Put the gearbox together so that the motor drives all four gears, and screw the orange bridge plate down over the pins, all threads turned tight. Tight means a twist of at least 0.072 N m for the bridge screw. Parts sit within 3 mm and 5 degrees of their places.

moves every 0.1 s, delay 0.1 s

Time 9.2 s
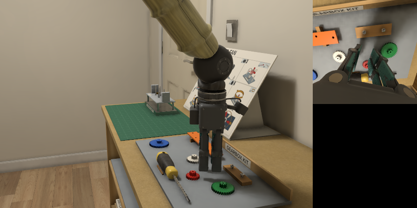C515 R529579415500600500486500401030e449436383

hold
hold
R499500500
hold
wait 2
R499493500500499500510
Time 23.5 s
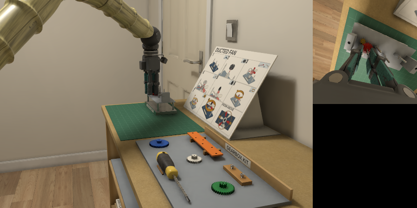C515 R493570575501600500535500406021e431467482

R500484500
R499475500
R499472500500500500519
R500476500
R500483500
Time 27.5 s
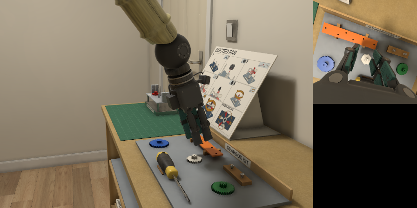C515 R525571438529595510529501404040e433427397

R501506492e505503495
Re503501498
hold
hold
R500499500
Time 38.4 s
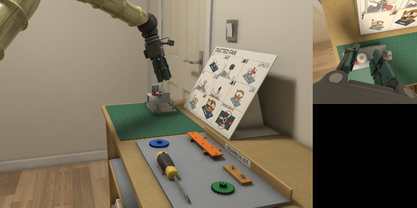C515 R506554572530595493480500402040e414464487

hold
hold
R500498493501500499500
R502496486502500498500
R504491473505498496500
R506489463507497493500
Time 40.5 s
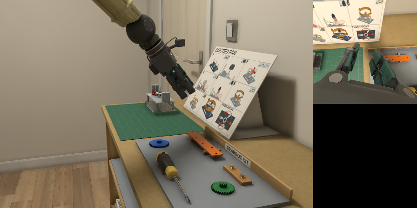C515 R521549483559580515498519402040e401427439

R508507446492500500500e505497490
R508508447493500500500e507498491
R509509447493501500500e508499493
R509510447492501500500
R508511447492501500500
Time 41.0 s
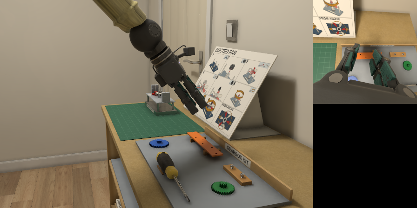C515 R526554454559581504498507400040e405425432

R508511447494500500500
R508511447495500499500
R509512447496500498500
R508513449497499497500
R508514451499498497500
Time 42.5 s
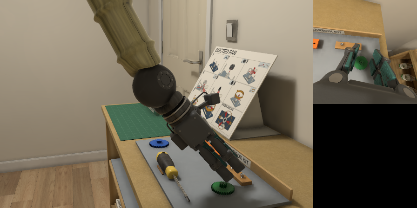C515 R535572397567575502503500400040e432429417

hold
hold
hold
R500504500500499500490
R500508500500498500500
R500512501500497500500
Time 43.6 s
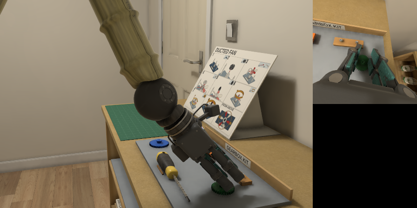C515 R535578397566575505507500400030e438433419

hold
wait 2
R500499500e499501503
R500498500500500499480e499501506
Re499501504
Re500500502
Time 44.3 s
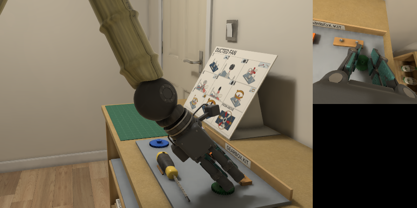C515 R535578397567574505507500400025e438433420

Re500500501
R500498500e499500500
R500494500500500500495e495497496
R499489500e491494492
R499486500e487491488
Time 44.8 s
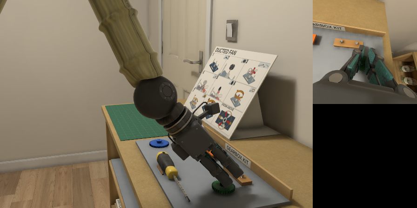C515 R535576397567574505507500400014e437432420

R499484500e486491486
R500487500e488493489
R500492500e493496493
R500497500e497498497
Re499499500
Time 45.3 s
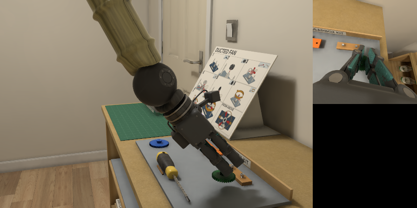C515 R535570397567574505507500400014e431429415

hold
hold
R498496506500499500500
R497492513500498501500
R495486525500497501500
R493481536500495500500
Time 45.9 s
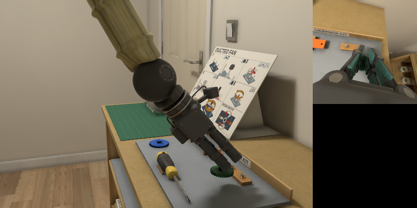C515 R534568401566575506509500400014e429427414

R491480545500494500500
R491481550500492500500
R491483552501491499500
R491485553502491499500
R490486554502491499500
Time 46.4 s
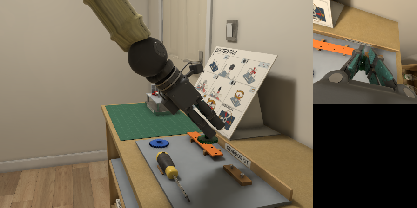C515 R530559426566574514522500402014e416424416

R490487554502490498500
R490489554502490498500
R491490554502490499500
R491491554502490499500
R490491553502490499500
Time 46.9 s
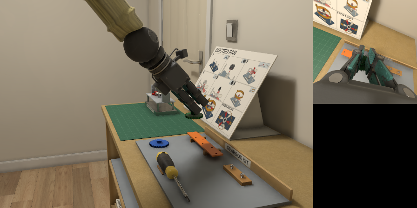C515 R525553456564572527538501408014e409423420

R490492555501490499500
R490493555501490499500e506501500
R490494555501490499500e508502502
R490495554501490499500e507503507
R490496555500490499500
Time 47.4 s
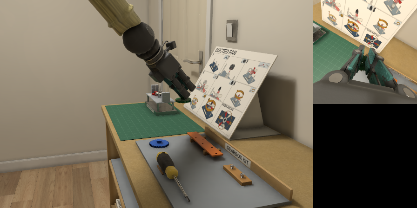C515 R520549485559570539554501416014e409423423

R490496555500490499500
R490497554500491499500
R490497554501491499500
R490498555500491500500
R490500554499491501500
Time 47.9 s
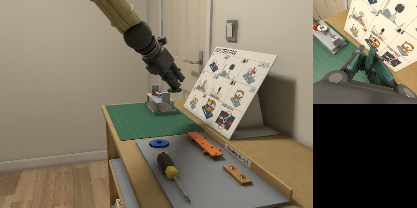C515 R514547515553570548568500426014e413426429

R491501553498491501500
R490502554498491501500
R490503554499491502500
R491504551499491502500
R493506544499492502500
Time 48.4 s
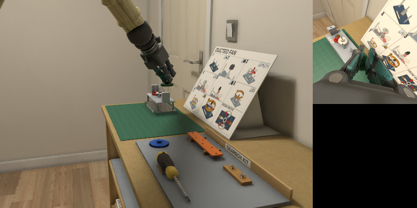C515 R509548544543573553578499438014e430433432

R493506539499494501500
R494505531500495501500
R495505524e508510513
R497504515501498500500
R497503510
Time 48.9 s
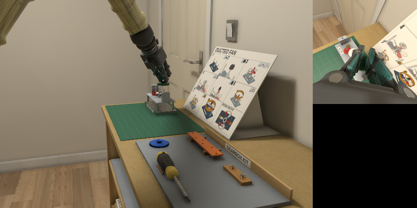C515 R506552562537574556584500445014e443441438

hold
hold
R500499500
hold
hold
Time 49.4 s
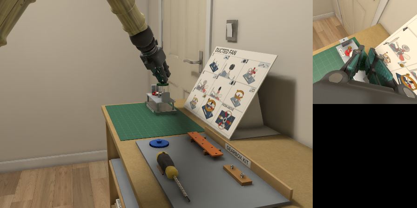C515 R506552564536574556584500446014e443442440

hold
hold
R496500503
R492500506
R490501507
R490503506
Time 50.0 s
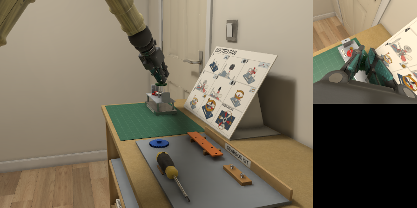C515 R504552565536574556584500446014e441442441

R494506503500499500500
R498508501
R500508500
R500506500
R499505500
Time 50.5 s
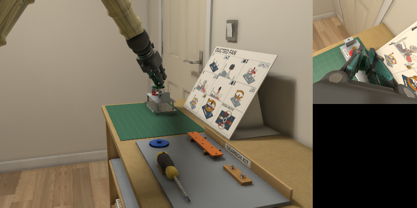C515 R502556566536574557585500447014e439443445

R499504500
hold
hold
R500500500
hold
R500501500
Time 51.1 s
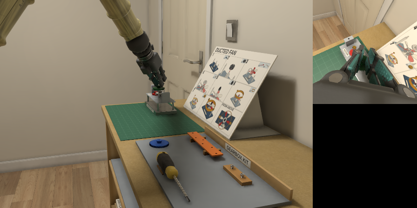C515 R502557567536574557585500447014e439443446

R499504500
R499509500
R499511500
R500510500
R500507500
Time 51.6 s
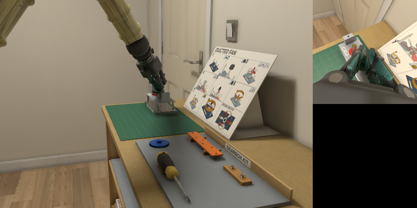C515 R502561567536574557585500447014e438444449

R499505500
R499503500
hold
hold
R500501500500500500510
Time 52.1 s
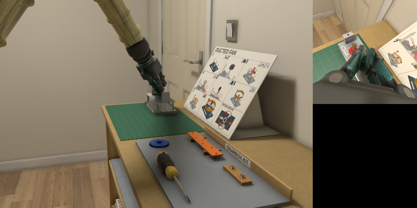C515 R502563567536574557585500447014e437445450

R500501500500500500507
R500501500
hold
R499497499
R499493500
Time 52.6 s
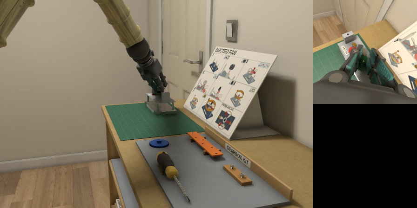C515 R502563566536574557585500447021e437445451

R500487500500500500518
R500481500
R500479500
R499482500
R499487500
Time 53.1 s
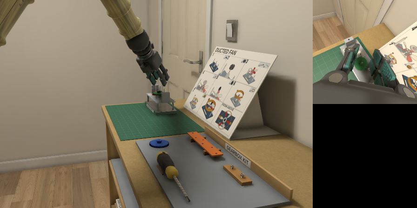C515 R502555566536574557585500447039e439443445

R500491500
R500494500
hold
hold
hold
R500498494500501500500
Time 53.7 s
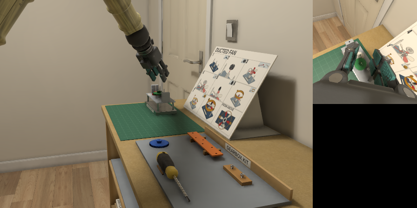C515 R502552566536574557585500447039e440442442

R500495486
R499491474501503499500
R499491462503505498500
R499491453503506497500
R499494448503507497500
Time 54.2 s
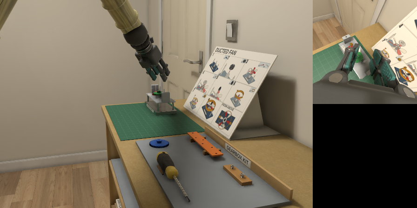C515 R502549556539572557582500443039e432436438

R500498445503507498500
R500501445502507499500
R500503446500507501500e475489487
R500506446499507502500e485490481
R500509445499508503500e487492482
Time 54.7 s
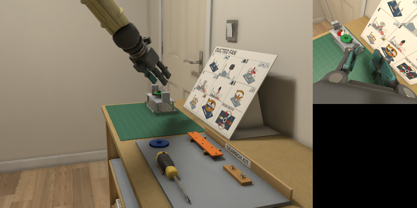C515 R501547527548568555575501433039e408427435

R499510446498508502500e487493486
R499511447498507502500e488494489
R499514447498507502500e490496492
R500517448497508503500e494497493
R500518449496508503500
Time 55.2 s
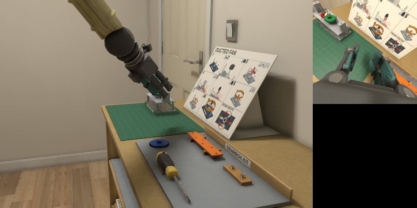C515 R501553497552571547565503424039e402423427

R499521451495507503500
R499523454495506503500
R500524461496506503500
R500523468497505502500
R500520476498503501500
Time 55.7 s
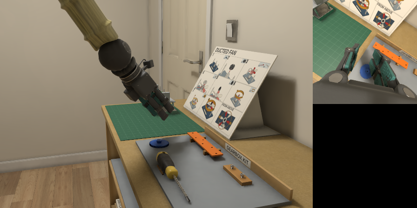C515 R501564472553577536555501416039e402423427

R499516482498502501500
R500511488e506503507
R500507494e504502505
R499504497500501500500e502502504
R499501499e500500502
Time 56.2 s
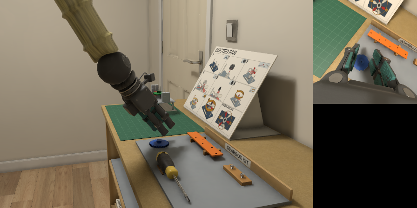C515 R501572463553578532552500415039e405426433

hold
hold
hold
R500504501500498500492
R500508501500497500500
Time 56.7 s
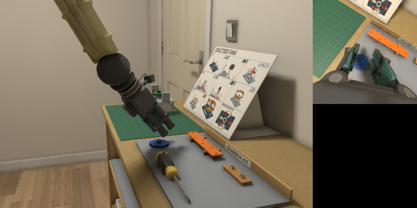C515 R501572463553578532552500415039e405426434

R501512502500496500500
R500513502500496500500
R499511501500497500500
R499506501500498500500
R500503501
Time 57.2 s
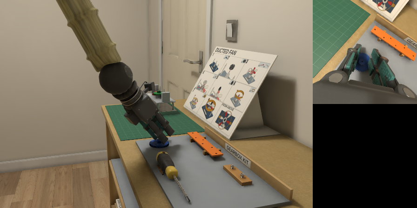C515 R501578463551578535557500418031e411429438

hold
hold
hold
R499499500500500500479
hold
hold
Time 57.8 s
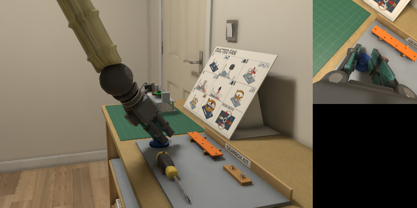C515 R501579464551578536558500418031e411429439

hold
R500499500
R500495500
R500490500
R499486500
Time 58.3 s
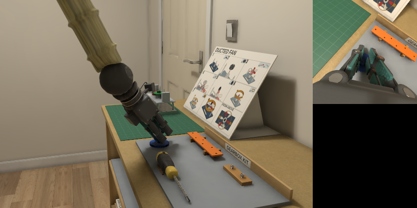C515 R501578464551578536558500418016e411428438

R499484500
R500487500
R500492500
R500497500
hold
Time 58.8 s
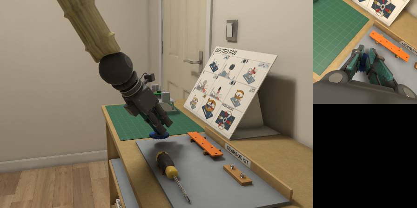C515 R501571464551578536558500418016e408425429

hold
R500494504
R500488511500499499500
R501480522500498498500
R502474534501497498500
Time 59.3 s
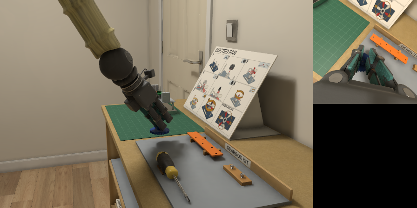C515 R501568467551578536558499419016e406424427

R503472543502496497500
R503474548503496496500e491500503
R503477552504495496500e494502510
R503479554504494496500e499503512
R503482554504494497500e506504511
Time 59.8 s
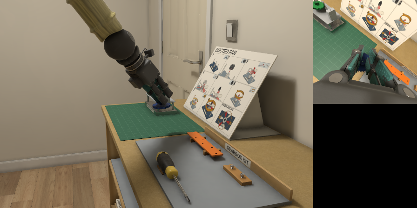C515 R503554492553573543564499423016e402423426

R503486554503494498500e512505509
R503489555503494499500
R503491556503494499500
R504493556502494499500
R503495557500494500500
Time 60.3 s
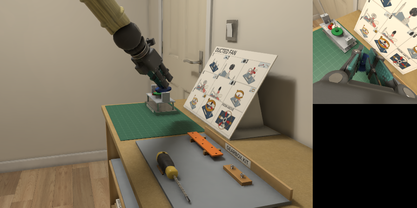C515 R505548522550569552572500430016e408426432

R503499556498494502500
R503503553497494503500
R504507547496495504500
R503508541495496505500e551524502
R502508532496496504500e538521506
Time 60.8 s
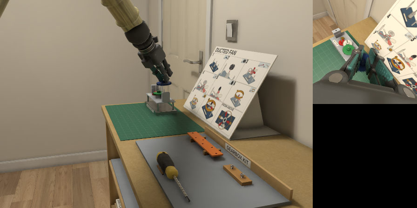C515 R507549550542575551578500437016e432434434

R501508523498497502500e525517508
R500507515499499501500e514511507
R500505509e507507506
R500502505500499500500e502502504
Re500500501
